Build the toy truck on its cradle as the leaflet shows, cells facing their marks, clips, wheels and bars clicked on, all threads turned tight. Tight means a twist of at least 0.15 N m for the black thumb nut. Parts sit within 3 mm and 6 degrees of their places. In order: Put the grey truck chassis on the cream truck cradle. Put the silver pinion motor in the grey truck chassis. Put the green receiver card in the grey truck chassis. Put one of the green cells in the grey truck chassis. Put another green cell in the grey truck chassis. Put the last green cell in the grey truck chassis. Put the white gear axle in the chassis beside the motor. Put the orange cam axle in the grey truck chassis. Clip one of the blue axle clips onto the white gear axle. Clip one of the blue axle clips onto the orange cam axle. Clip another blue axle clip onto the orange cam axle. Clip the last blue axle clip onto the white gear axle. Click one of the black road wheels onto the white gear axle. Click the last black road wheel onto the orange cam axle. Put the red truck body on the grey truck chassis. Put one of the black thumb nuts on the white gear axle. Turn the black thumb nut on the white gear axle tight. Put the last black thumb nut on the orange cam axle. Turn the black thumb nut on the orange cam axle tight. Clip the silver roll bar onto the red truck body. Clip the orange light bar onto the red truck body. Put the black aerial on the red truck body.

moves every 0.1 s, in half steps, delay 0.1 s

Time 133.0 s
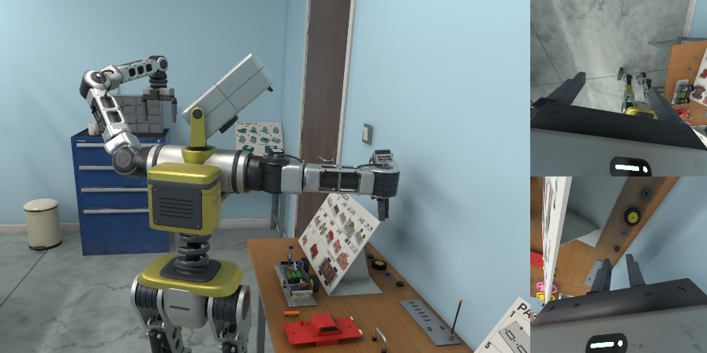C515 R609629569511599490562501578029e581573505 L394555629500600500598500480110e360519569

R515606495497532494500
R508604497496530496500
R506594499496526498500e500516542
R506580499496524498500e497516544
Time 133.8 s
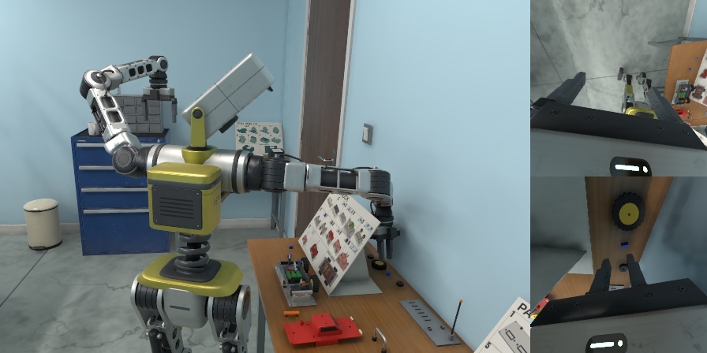C515 R614666567511598481587500549029e581580519 L394555629500600500598500480110e360519569

hold
hold
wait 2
Re501492506
hold
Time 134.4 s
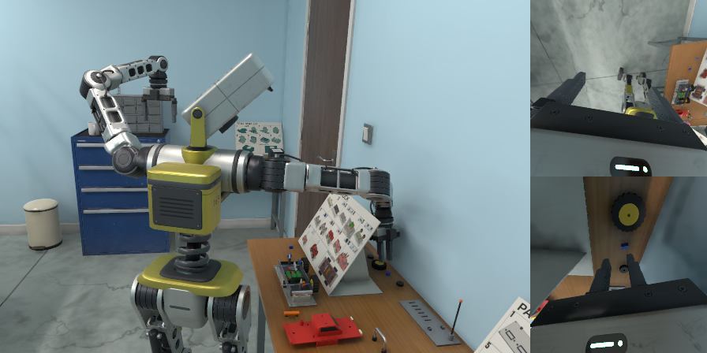C515 R614667567511598481587500549029e581580519 L394555629500600500598500480110e359519569

Re501486510
R500500500
Re501484512
hold
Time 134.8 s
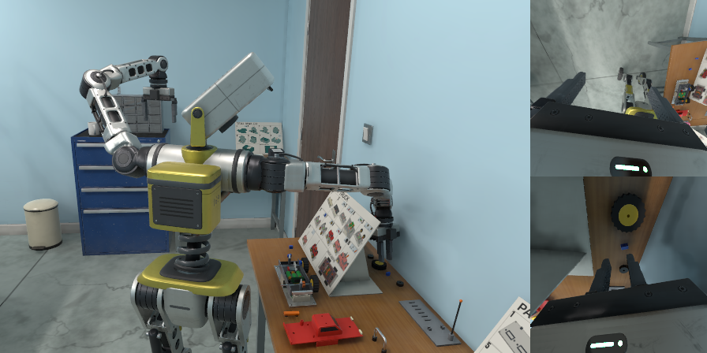C515 R614667567511598481587500549029e581577521 L394555629500600500598500480110e359519569

hold
hold
R506510501
R510520503
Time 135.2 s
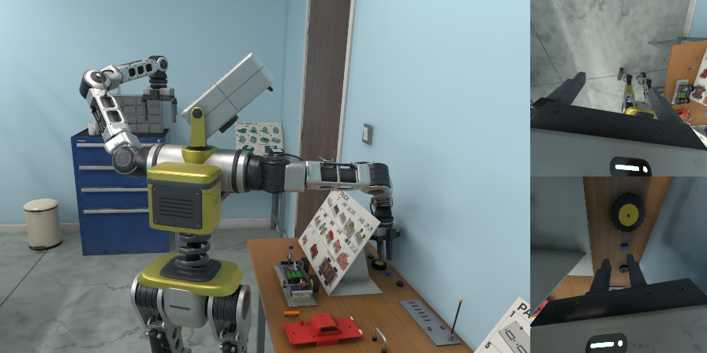C515 R614666567511598481587500549029e581576522 L394555629500600500598500480110e359519569

R514532503498500500500
R516540504
R512538503
R506532503
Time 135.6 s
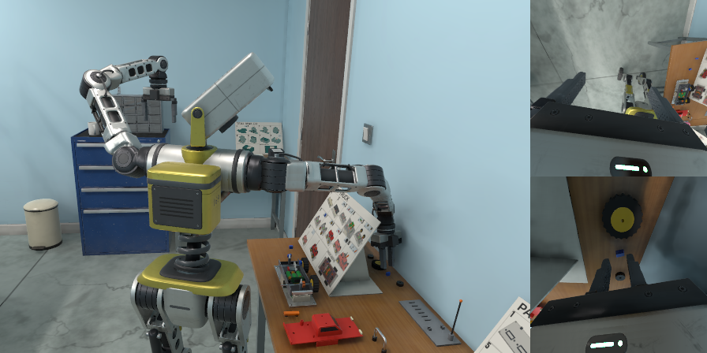C515 R617674568511597480587501549029e579579528 L394555629500600500598500480110e359519569

R502526502
R500520500
R500512500
hold
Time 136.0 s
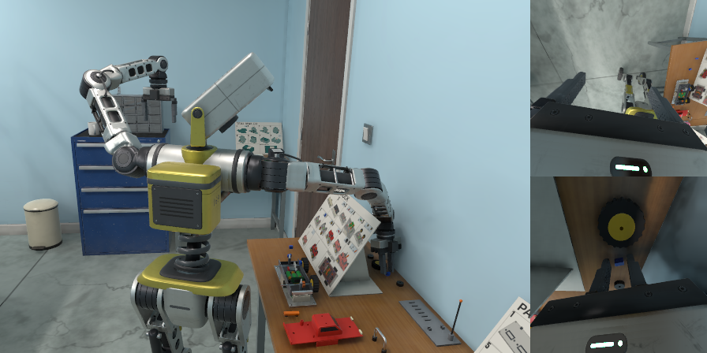C515 R617680568511597480587501549029e578583531 L394555629500600500598500480110e359519569

hold
R500498500500500500471
hold
hold
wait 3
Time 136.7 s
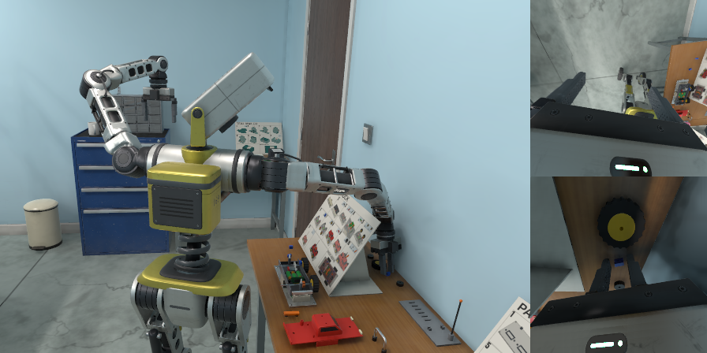C515 R617680568511597480587500549029e578583532 L394555629500600500598500480110e359519569

hold
hold
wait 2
R500486500
R498466500500498500500
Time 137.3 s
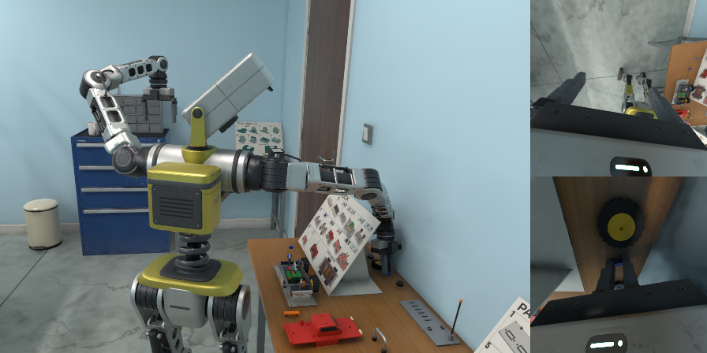C515 R617679568511597480587501549015e578583532 L394555629500600500598500480110e359519569

R492436497500492500500
R486414497500488500500
R484402498500486500500
R484396498498486500500
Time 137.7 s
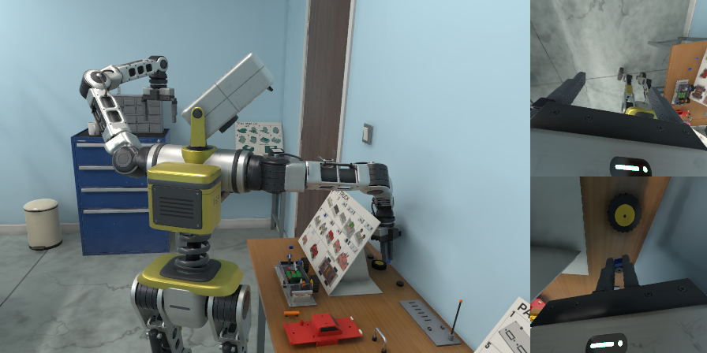C515 R615664568512597481584500555015e580576523 L394555629500600500598500480110e359519569

R484394498498486500500
R482394496498484502500
R482394498498484502500
R480396500500484500500
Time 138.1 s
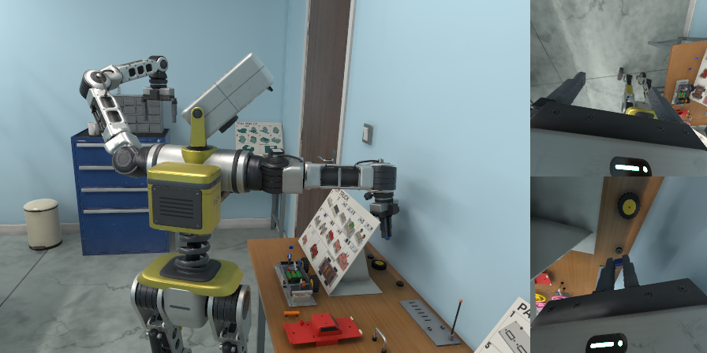C515 R612640567515597483577500564015e581572511 L394555629500600500598500480110e359519569

R473398505500480502500
R465402512500474502500
R451410523500468502500
R440422534502462504500
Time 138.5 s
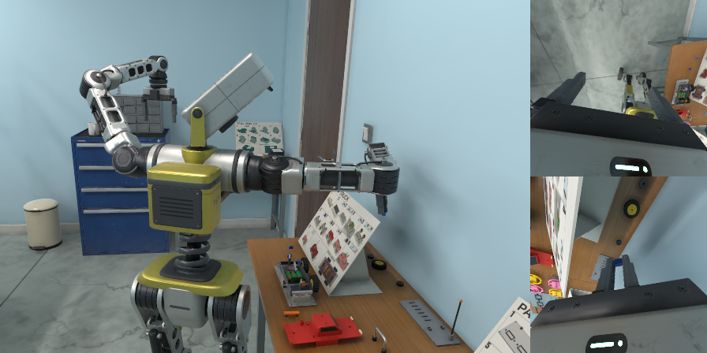C515 R605618569517598486565499576015e581571506 L394555629500600500598500480110e359519569

R427440547501456506500
R418460554501454506500
R412480557501454506500
R408492557501454506500e496476542
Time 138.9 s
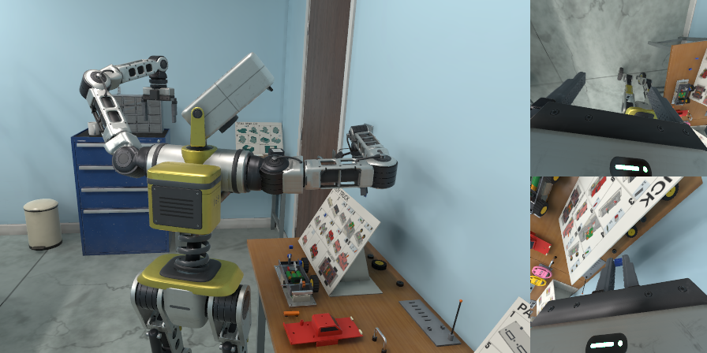C515 R588606579517598493536500593015e581567512 L394555629500600500598500480110e359519569

R404498552501458506500
R403500546502464504500
R400504538502468502500
R398506532500472500500
